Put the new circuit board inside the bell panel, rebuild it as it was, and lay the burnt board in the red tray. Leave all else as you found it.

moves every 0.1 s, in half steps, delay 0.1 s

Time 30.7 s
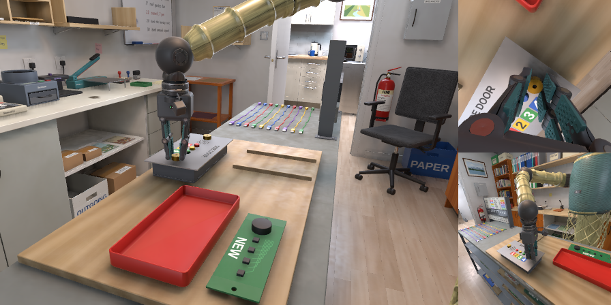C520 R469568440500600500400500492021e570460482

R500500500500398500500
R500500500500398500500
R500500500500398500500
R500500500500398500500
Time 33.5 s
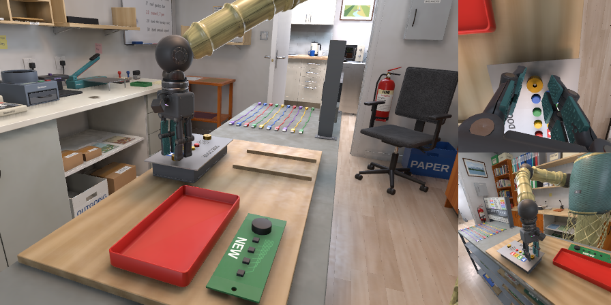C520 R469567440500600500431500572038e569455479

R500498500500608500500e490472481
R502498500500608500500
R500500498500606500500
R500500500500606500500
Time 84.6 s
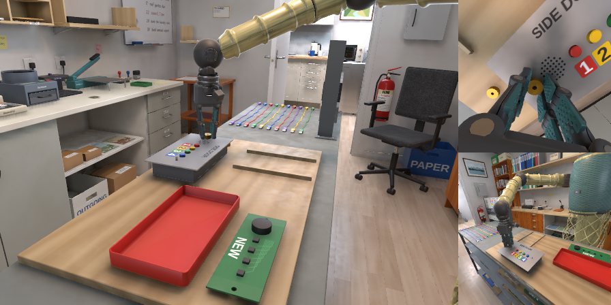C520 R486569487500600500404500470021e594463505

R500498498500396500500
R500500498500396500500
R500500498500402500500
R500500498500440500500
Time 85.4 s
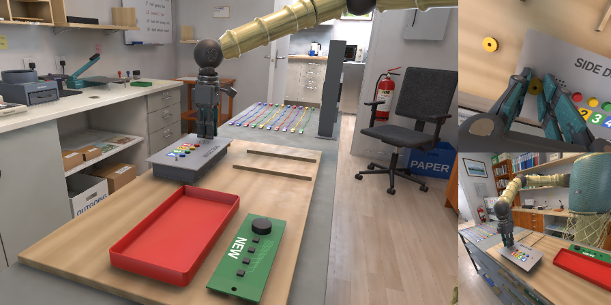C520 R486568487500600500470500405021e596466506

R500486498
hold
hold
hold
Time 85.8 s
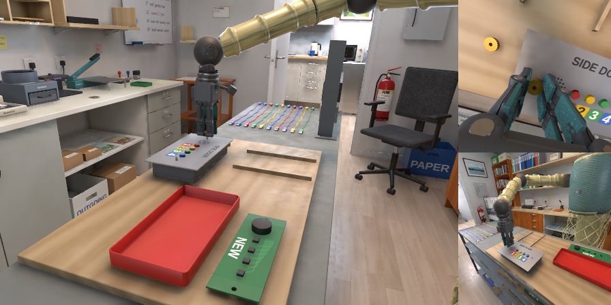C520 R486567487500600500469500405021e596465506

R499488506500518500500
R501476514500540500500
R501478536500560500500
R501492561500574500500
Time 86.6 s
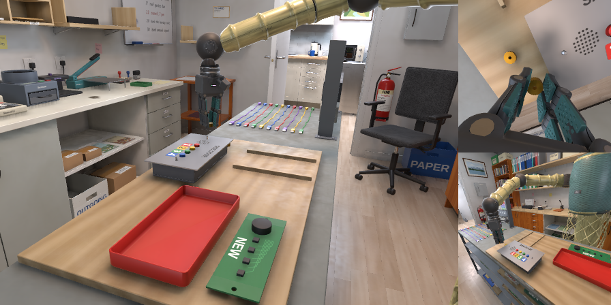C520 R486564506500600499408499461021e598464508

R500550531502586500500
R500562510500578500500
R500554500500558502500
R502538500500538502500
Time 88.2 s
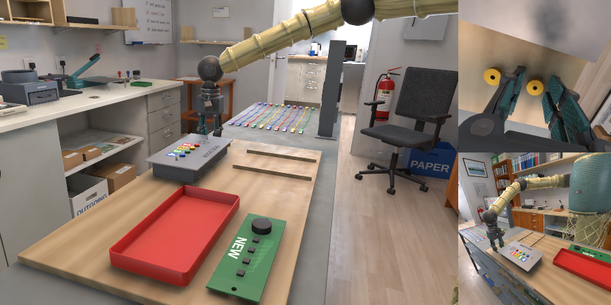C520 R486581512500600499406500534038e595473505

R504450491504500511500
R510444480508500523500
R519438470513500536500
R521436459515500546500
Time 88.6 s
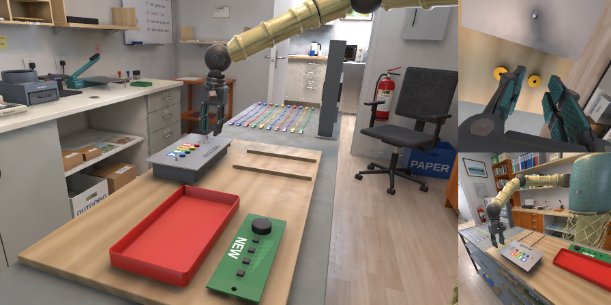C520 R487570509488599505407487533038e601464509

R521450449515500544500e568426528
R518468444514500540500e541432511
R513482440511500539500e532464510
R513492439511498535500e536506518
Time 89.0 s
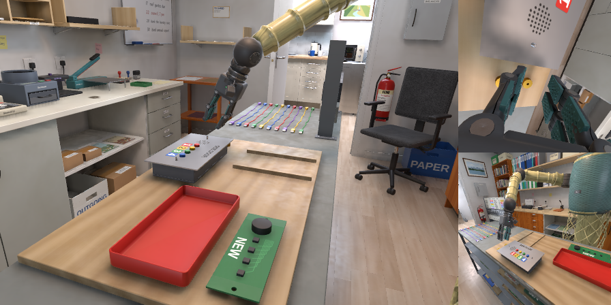C520 R492561499457589516416454530038e615448515

R513500442510498533500
R511500443511500535500
R510500437513500538500
R512498433514500540500
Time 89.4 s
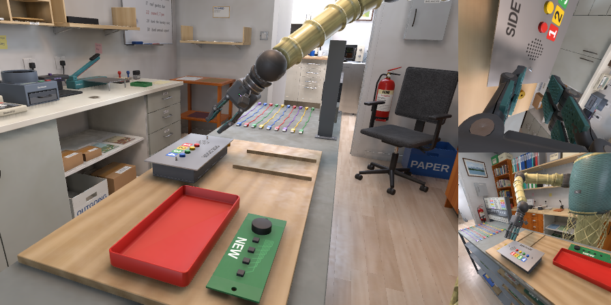C520 R495560485436574522431432525038e623455520

R514498426515500544500
R516498422517502548500
R514498416518502552500e499610492
R516496411518500554500
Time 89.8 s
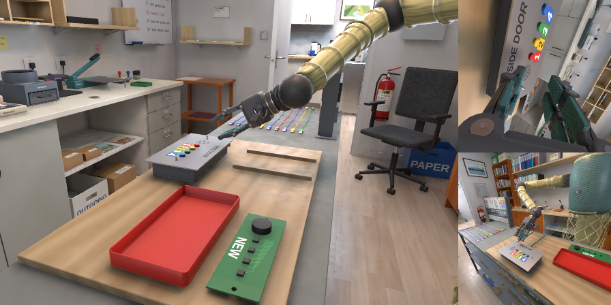C520 R498559469416547529456411516038e628476522

R516498413520500551500
R517500419517502548500
R514498436513502538500
R510500455510502529500
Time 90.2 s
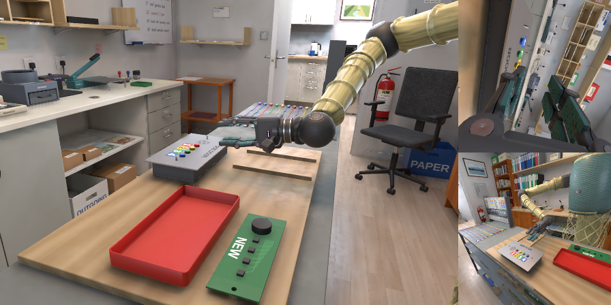C520 R501558451406511532490401505038e624497517

R505502475507502517500
R502502491
R500502500502500502500
hold
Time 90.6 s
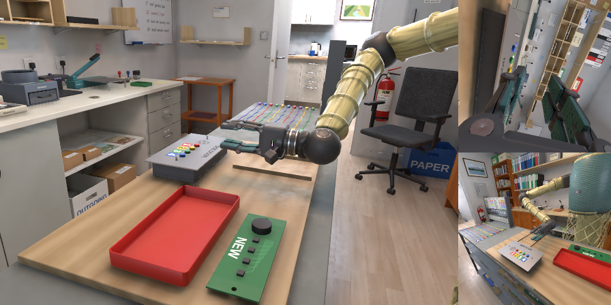C520 R503558446406500533500400501038e621505514

R498502500500500500482
R496510501
R494528501
R491546504e496528489
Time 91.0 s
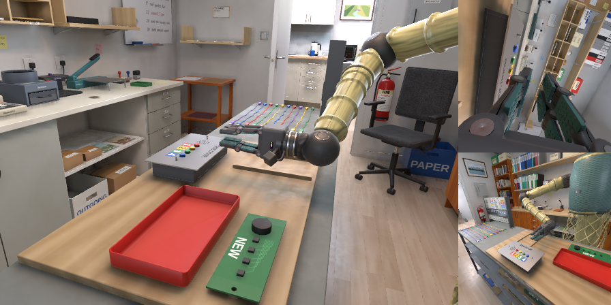C520 R502560446406500533500400501020e621505514

R487560505e493538483
R483560507500502500500
R477550508
R471532510
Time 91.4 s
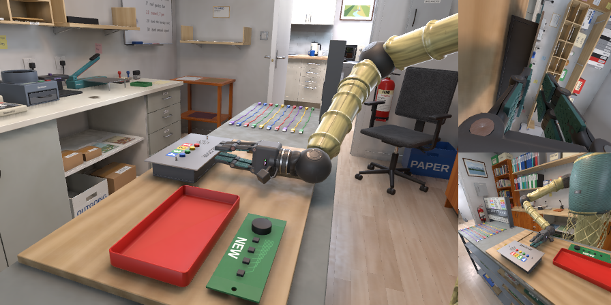C520 R499572448406500533501400500020e619512510

R469514510
R477502508
hold
hold
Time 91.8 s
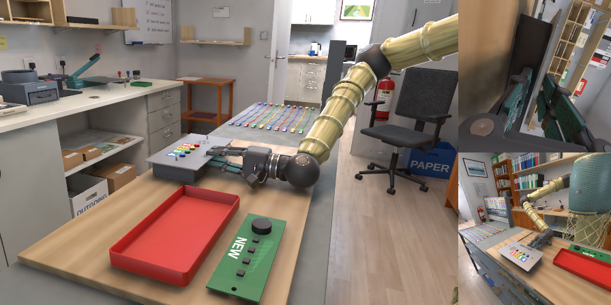C520 R493575450406500534500400500020e615514508

R500500500500500500480
hold
hold
hold
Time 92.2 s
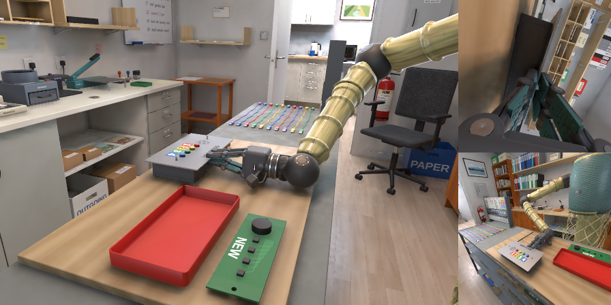C520 R493575450406500533500400500003e615514508

hold
hold
R500490498
R500480498
R500472500500500500500
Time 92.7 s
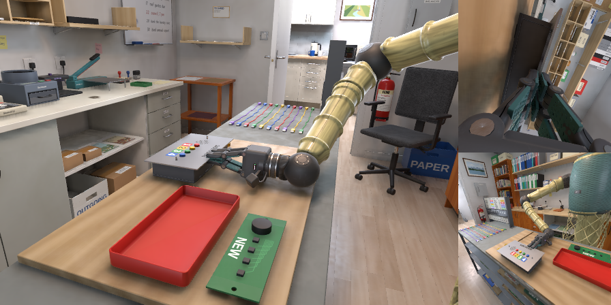C520 R493574449406500534500400501003e615513508

R500472500
R500482500
hold
R500498498503500504500
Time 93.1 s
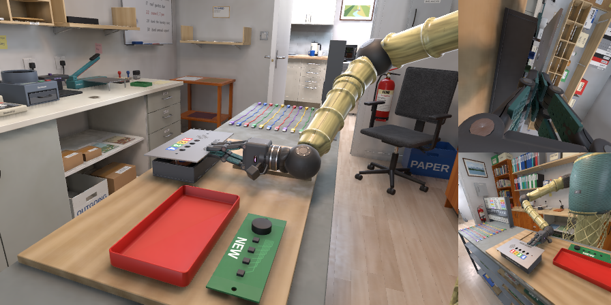C520 R493570450406501533499400501003e616510510

hold
hold
R506484501
R518474501
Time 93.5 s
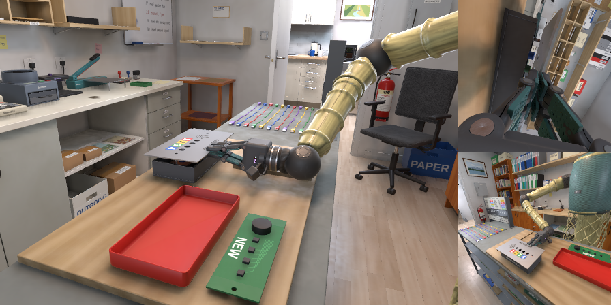C520 R493570449406500533500400501003e616511510

R549478499e534494518
R577492498502500502500e553504522
R595500498e564506524
R604500499e568502526
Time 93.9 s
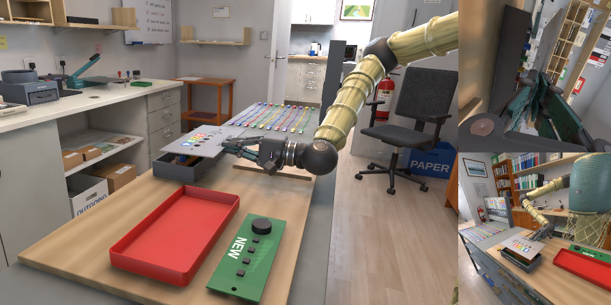C520 R506566449406500534500400500003e623509513

R609502497e572502525
R610502499e576504522
R608506502
R609508504
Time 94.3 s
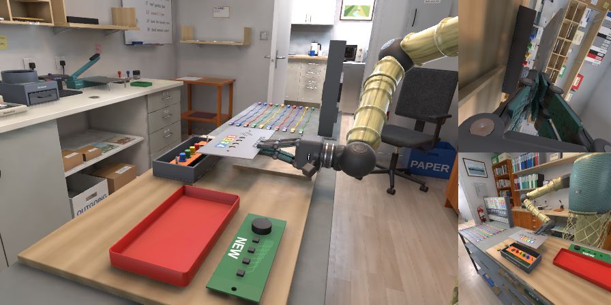C520 R529567449406500534500400500003e638509519

R609510504
R609510504
R609510504e585502510
R607512504e589502507
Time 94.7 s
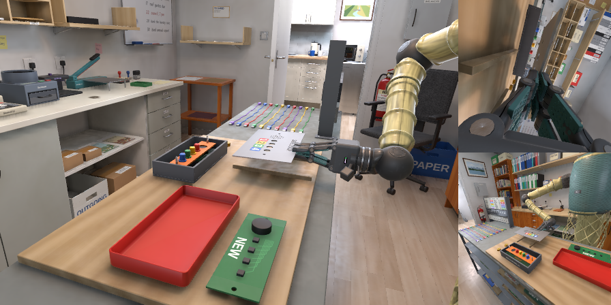C520 R553569450406500533500400500003e655509522

R594524504e574506502
R574536504e553512498
R543548500e523524494
R514550499
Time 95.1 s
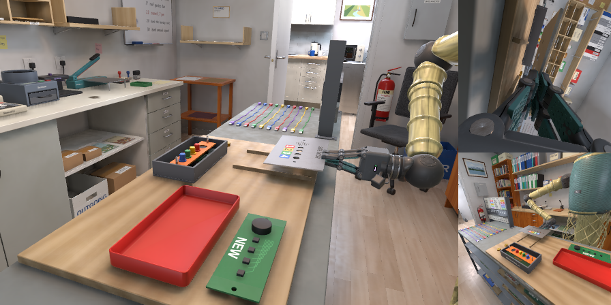C520 R571575451406500533500400500003e670510523

R500540498
R498526498
hold
R502502500
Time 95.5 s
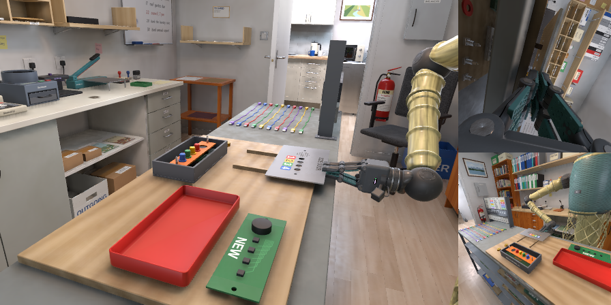C520 R571583451406499534501400500003e669515521

hold
R500500500
R500500500500500498510
R500500500500500498509
hold
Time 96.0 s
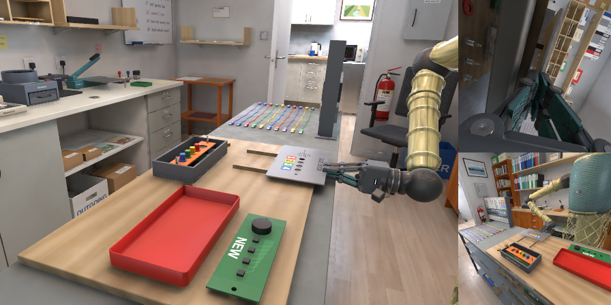C520 R572583451406500533500400500006e669515521

hold
R502500498
R511500494
R523498492
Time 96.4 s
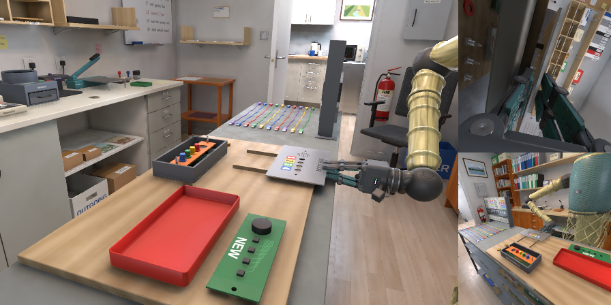C520 R572583451406500534500400500015e669515521

R531488490
R528474488
R517458493
R506444497
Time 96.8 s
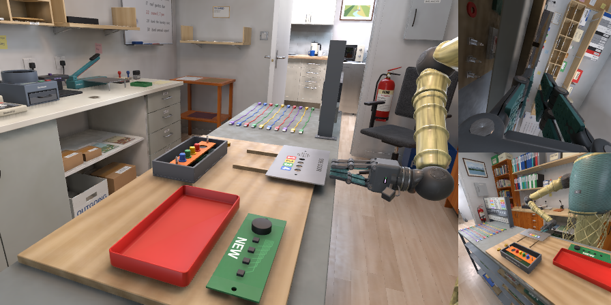C520 R578580449406500534500400500015e673514521

R500448500
R498460498e515482505
R500480498
R500494500
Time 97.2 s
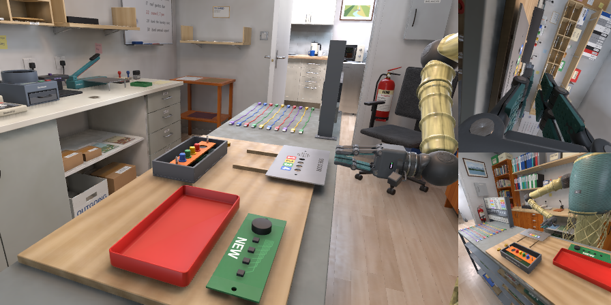C520 R578570449406500534500400500015e677509523

hold
hold
R483494505499500496515
R462490513499500494500
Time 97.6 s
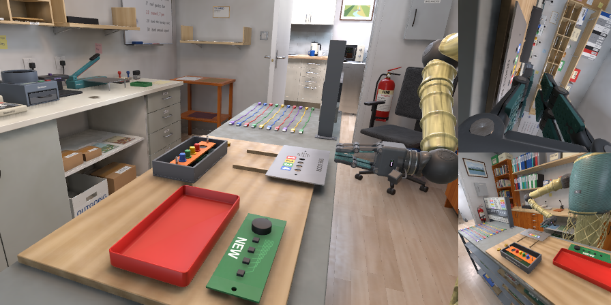C520 R578569449406501534499400500015e677508523

R437484522496500491500
R419480526495500487500
R408476528495500483500
R405478526492500479500e451454509
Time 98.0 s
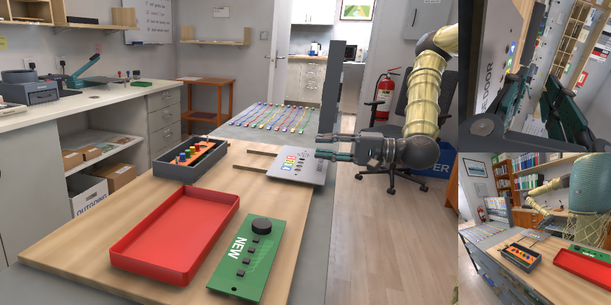C520 R563566454406509533492400503030e671502525

R400480519490500471500e438448508
R396484508487500466500
R397488495486500460500
R402492488485500456500
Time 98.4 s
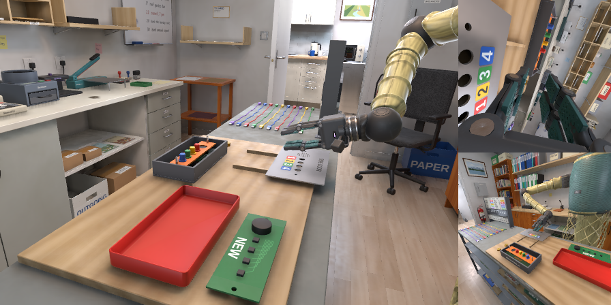C520 R541562457410531532471405511030e657491527

R405492483485500454500
R409494483483500454500
R409494483483500454500e393416472
R409494483483502454500
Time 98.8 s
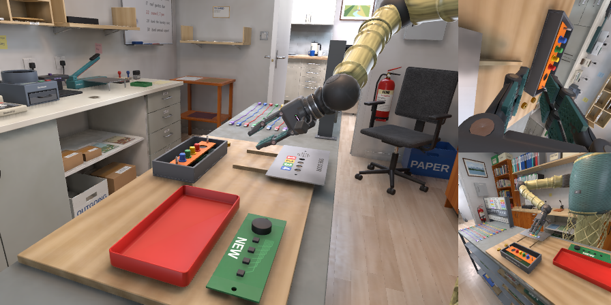C520 R521561454425561526442421520030e633474524

R409492483485502454500
R409494483485500456500e396422447
R411494482484500456500e401440439
R413494484484500456500e407458438
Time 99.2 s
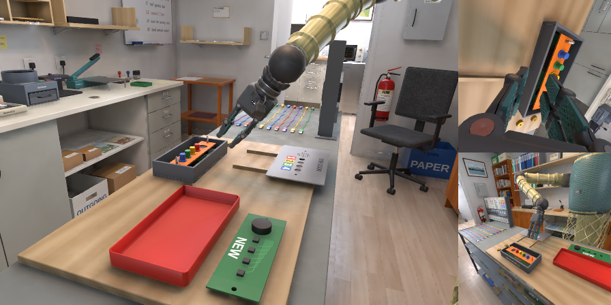C520 R501560450450585518420447528030e610457514

R416496487484500456500e411482438
R417502493484502456500e415512441
R425512502486502458500
R437520510487500462500
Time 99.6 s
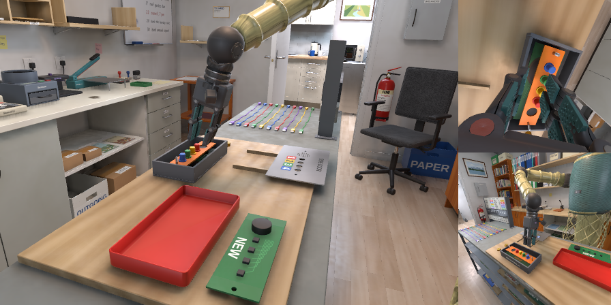C520 R482560449480598507408478533030e591453501

R454520513488500470500
R469514510492500481500
R485508505496500491500
hold
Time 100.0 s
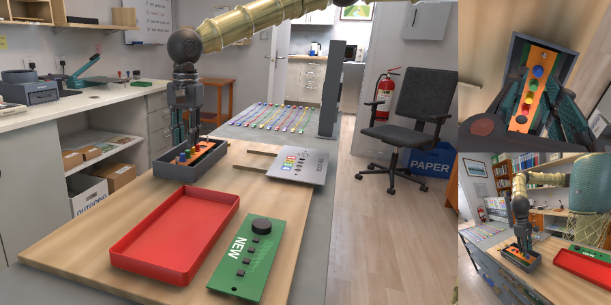C520 R473563451500600500406500533030e579462491

hold
R502516502502500502500
R501532504
R500540502
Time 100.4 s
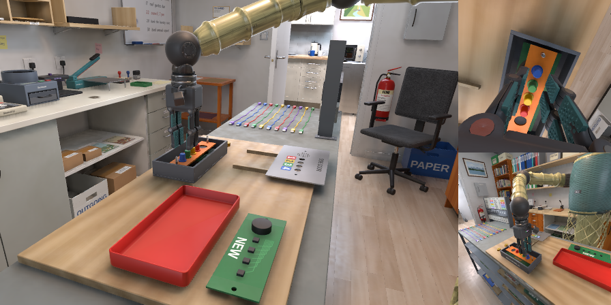C520 R473566451500600500406500533030e578463490

R500532500
R500518500
hold
hold
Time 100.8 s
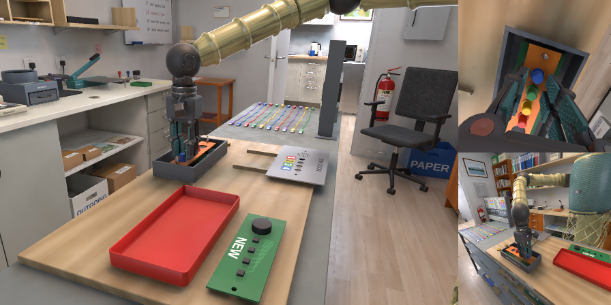C520 R473571451500600500406500533030e577467490

hold
R500500500500500500483
hold
hold
R502500498
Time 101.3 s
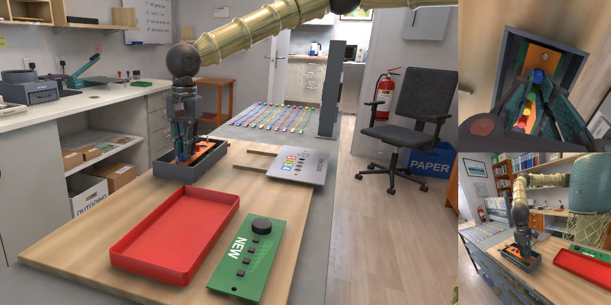C520 R473571452500600500406500533015e577467490

hold
R500500500500500500497
hold
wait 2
R500488500
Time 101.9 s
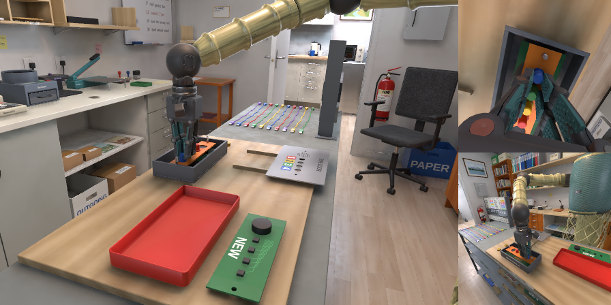C520 R473571451500600500406500533015e577467490

R500474500
R500466500
R502466500
R504460499
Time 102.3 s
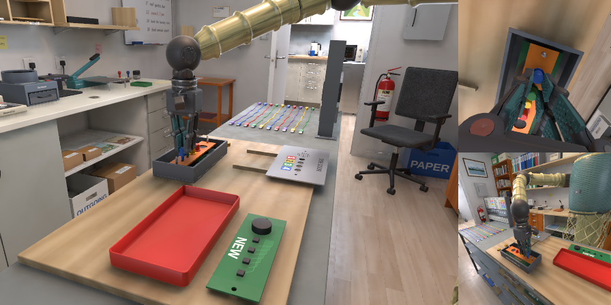C520 R473566451500600500406500533015e577465490

R514456499
R541470500
R567490501
R590502501
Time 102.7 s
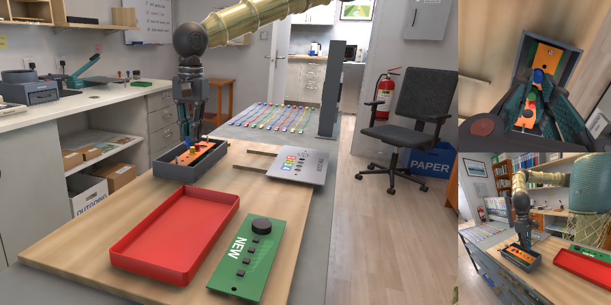C520 R479559451500600500406500533015e581459493

R600504501
R608506502
R610506501
R608504502
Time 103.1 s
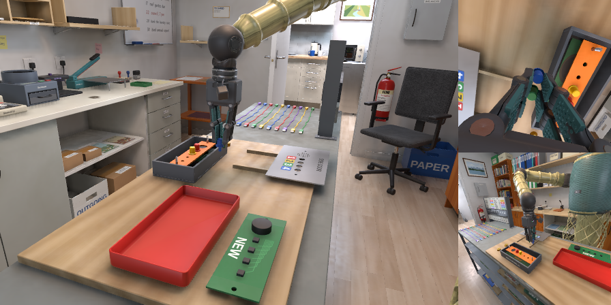C520 R501560452499600501406499533015e595454504

R606506502
R608506502e573496541
R608506502e575496539
R608506502
